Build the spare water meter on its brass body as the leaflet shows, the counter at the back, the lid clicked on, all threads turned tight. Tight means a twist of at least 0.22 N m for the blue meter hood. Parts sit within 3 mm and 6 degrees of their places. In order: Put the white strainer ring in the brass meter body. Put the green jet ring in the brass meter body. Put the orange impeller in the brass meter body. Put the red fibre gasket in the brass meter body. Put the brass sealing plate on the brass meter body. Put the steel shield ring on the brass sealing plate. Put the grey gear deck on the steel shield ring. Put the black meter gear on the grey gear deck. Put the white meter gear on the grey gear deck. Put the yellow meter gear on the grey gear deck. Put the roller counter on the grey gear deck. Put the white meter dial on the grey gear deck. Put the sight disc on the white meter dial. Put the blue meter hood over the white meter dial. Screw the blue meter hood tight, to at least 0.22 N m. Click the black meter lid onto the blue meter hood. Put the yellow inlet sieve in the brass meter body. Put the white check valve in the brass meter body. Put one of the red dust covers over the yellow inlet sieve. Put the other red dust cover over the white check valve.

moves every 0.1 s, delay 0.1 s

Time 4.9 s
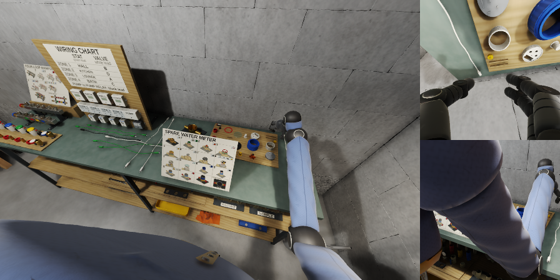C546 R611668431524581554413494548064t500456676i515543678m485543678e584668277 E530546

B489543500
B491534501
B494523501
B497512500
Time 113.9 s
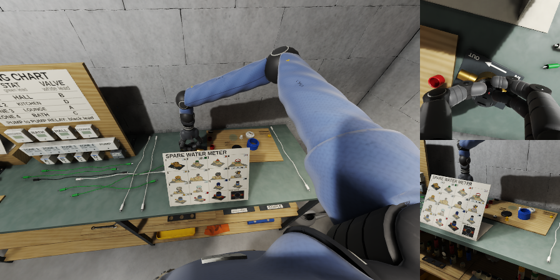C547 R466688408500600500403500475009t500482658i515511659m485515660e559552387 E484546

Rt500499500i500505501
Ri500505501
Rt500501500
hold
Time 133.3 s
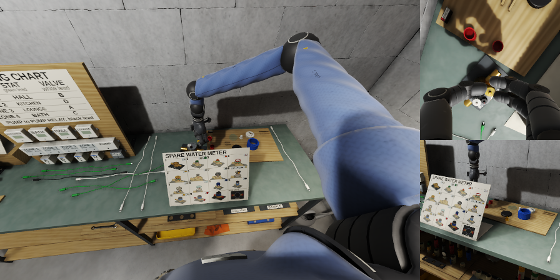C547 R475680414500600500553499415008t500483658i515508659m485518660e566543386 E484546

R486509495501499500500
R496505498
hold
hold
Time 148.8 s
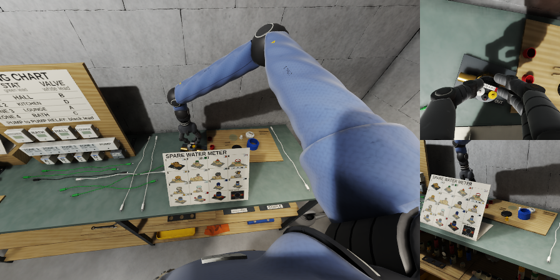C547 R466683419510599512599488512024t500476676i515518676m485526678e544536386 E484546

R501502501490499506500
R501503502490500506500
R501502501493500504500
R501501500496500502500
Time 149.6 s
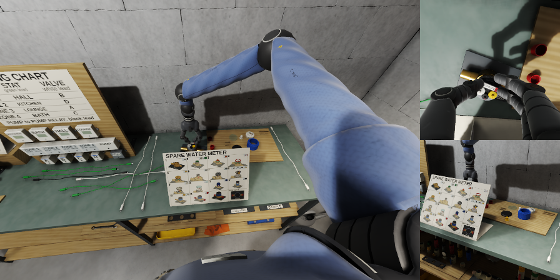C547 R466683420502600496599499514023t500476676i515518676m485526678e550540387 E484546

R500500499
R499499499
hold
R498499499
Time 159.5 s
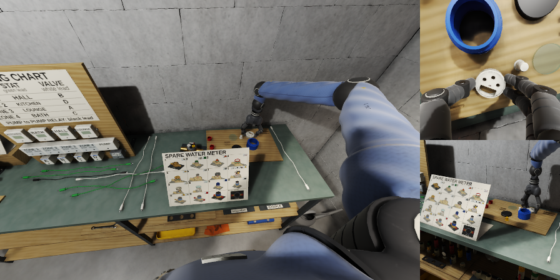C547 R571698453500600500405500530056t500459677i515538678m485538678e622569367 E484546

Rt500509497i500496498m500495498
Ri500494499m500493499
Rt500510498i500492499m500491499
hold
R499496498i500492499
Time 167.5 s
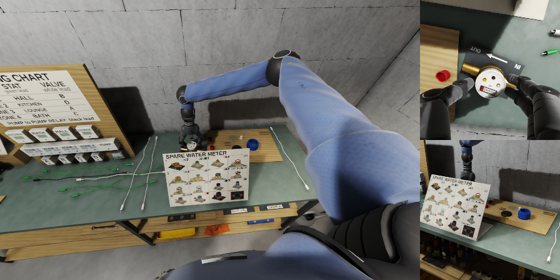C547 R466683414500600500401500484066t500455677i515543678m485543678e562552387 E484546

R530480512500508500500e526488497
R541486517500510500500
R545492520500512500500
R545500520499513499500
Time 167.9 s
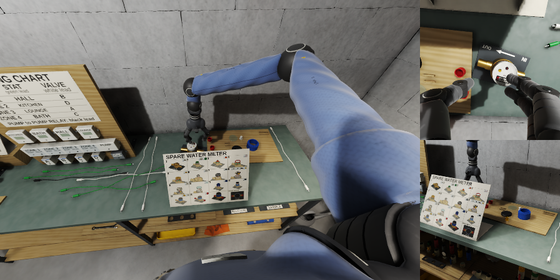C547 R477677419499600500400500493066t500455677i515543678m485543678e572549386 E484546

R545502521500514499500
R544504520500515500500
R544505520500516500500e528505493
R544508520500516500500e524506493
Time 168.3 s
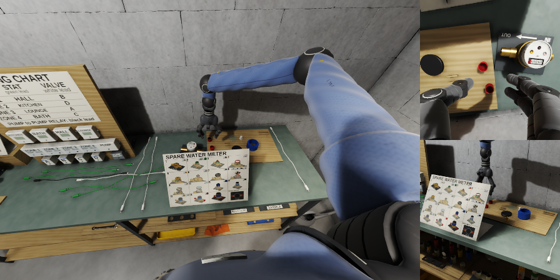C547 R499678430499600499401500517066t500455677i515543678m485543678e589552382 E484546

R543510519501515499500e522509494
R544511519501514499500e521510493
R543512519500513500500e519511494
R543513519500512500500e517512494
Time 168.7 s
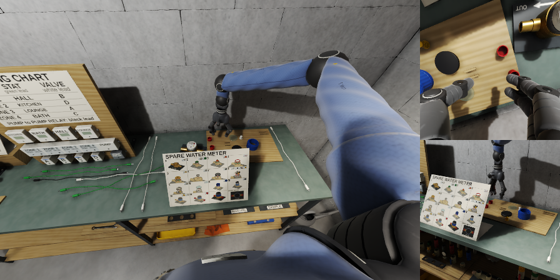C547 R515681438500600500407500536066t500455677i515543678m485543678e596553380 E484546

R542514518501510500500e515512495
R538514517501508500500e512510495
R531514513501505499500
R518508507
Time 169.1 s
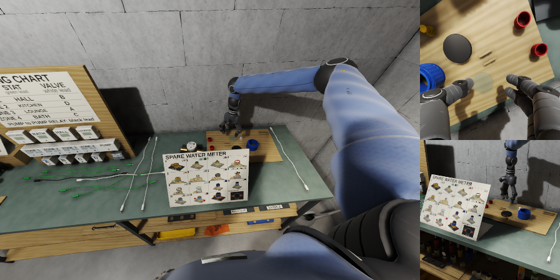C547 R535689447499600499414500551066t500455677i515543678m485543678e604558376 E484546

R506500502
R500498499500500500500
hold
R499498499
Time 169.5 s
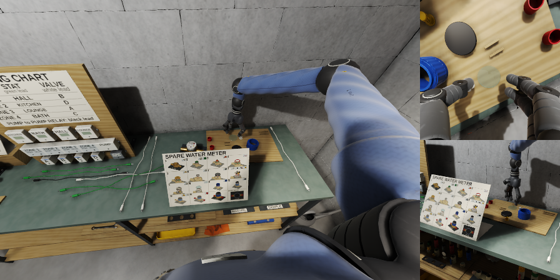C547 R538690448500600500414500551066t500455677i515543678m485543678e605558376 E484546

hold
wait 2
R498498499
hold
hold
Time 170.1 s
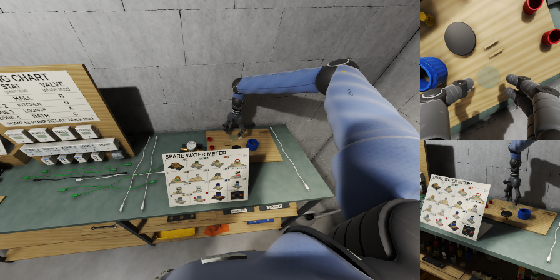C547 R537690449500600500414500551066t500455677i515543678m485543678e605558376 E484546

hold
R501511498
R502523497
R502524497
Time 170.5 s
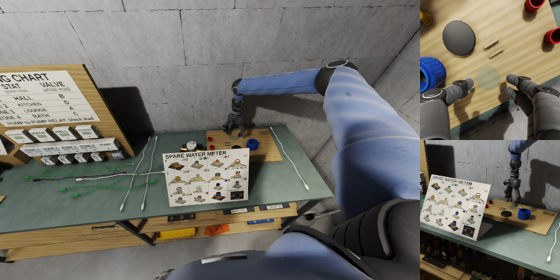C547 R538695448500600499414500551066t500455677i515543678m485543678e604561377 E484546

R501516498
R500506499
hold
hold
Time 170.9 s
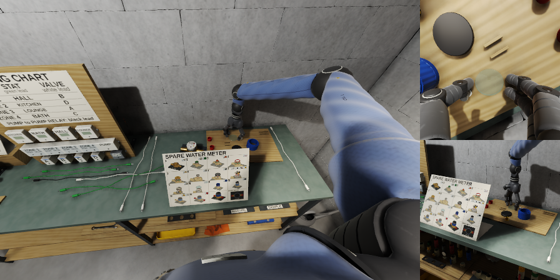C547 R538700448500600500414500551066t500455677i515543678m485543678e604564376 E484546

Rt500505500i500496500m500496500
Rt500512500i500488500m500488500
Rt500512500
Rt500513500i500488500m500488500
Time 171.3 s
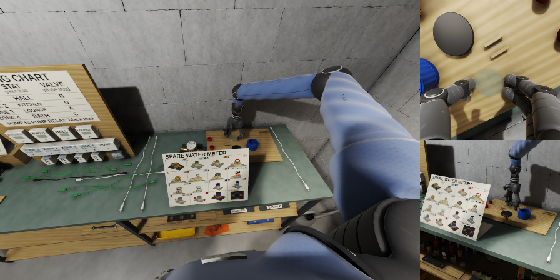C547 R538700448500600500414500551054t500461677i515537678m485536678e604564377 E484546

Rt500502499m500499500
Rt500504498i500499499m500498499
Rt500508498i500495499m500494499
Ri500496499
R499499498
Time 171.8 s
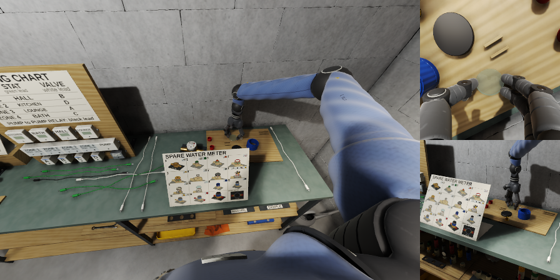C547 R538700448500600500414500551044t500466676i515532678m485532678e603564377 E484546

Rt500506499i500496499
R500500498
R500499498t500504499i500496499m500495499
hold
R500498498t500506499i500495499m500494499
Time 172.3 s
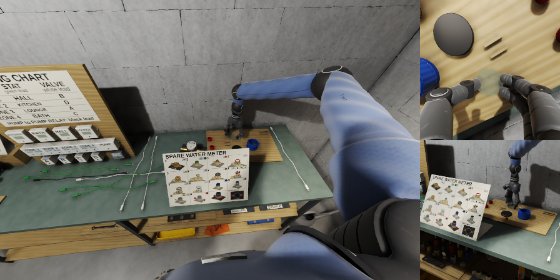C547 R538699448500600500414500551038t500470676i515530678m485531678e603563377 E484546

hold
R499497499t500507498i500494498m500493498
R499495499
R499490499
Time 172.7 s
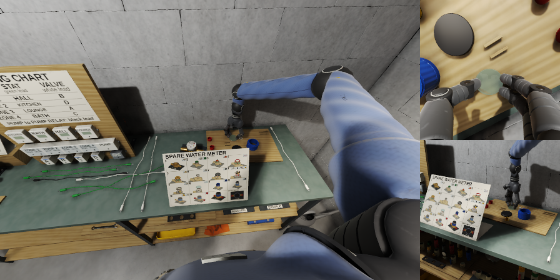C547 R538699448500600500414500551038t500470676i515529677m485530678e604563376 E484546

R500485498
R500481499e501490499
R499480499
R498486499
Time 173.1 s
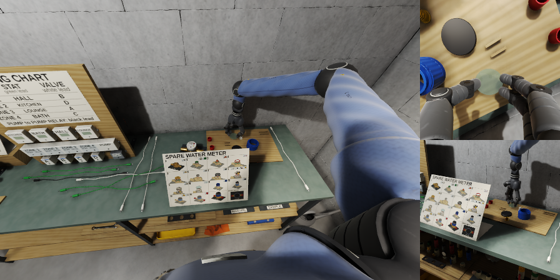C547 R538693448500600500414500551038t500470676i515529677m485530678e605559376 E484546

R499495498
hold
hold
R486490493
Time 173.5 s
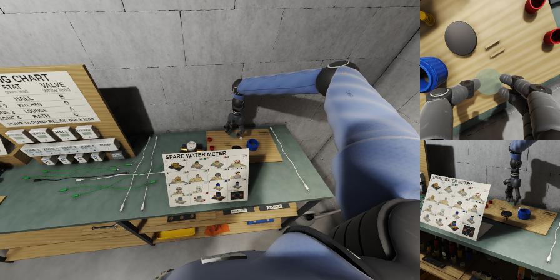C547 R538692448500600500414500551038t500470676i515529677m485530678e605559376 E484546

R472482486
R462477482
R459476481e483492507
R457478480
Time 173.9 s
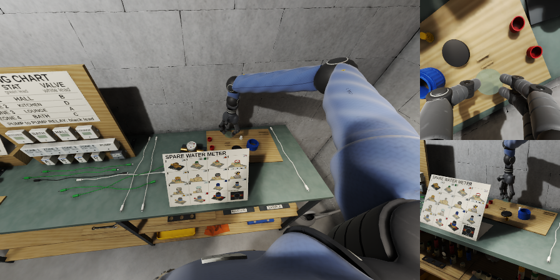C547 R524684442500600500414500551038t500470676i515529677m485530678e601556378 E484546

R456480479
R456483479e477495509
R455485479e475495510
R454489478e473499510
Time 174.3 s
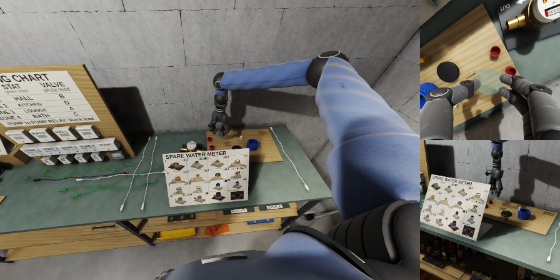C547 R508677434500600500414500551038t500470676i515529677m485530678e595553380 E484546

R453492478
R453494477
R453495478
R454498478e461486508
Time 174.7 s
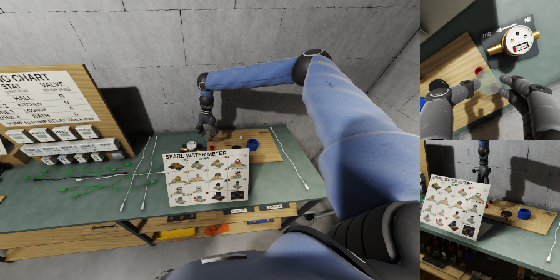C547 R486674424500600500414500552038t500470676i515529677m485530678e580553384 E484546

R453499478e460485508
R455499479e465498506
R460503480e471508505
R475507487e480510503
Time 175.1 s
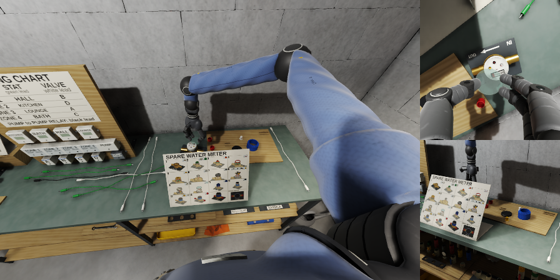C547 R468675416501600500414501551038t500470676i515529677m485530678e564550387 E484546

R488506495e490508502
R497505497e497507501
Re500502501
hold
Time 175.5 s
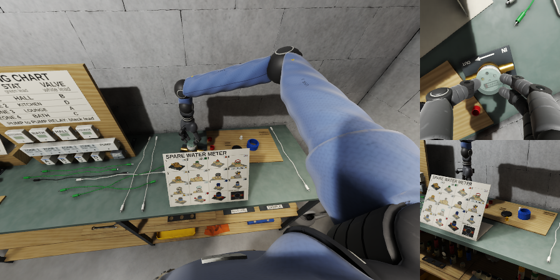C547 R465678414500600500414500551038t500470676i515529677m485530678e561551387 E484546

hold
R499502499
R499505499
R500506498
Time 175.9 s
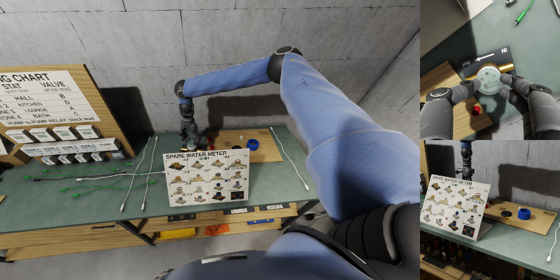C547 R465679414500600500414500551038t500470676i515529677m485530678e561552387 E484546

R500504498
hold
R499499499
hold
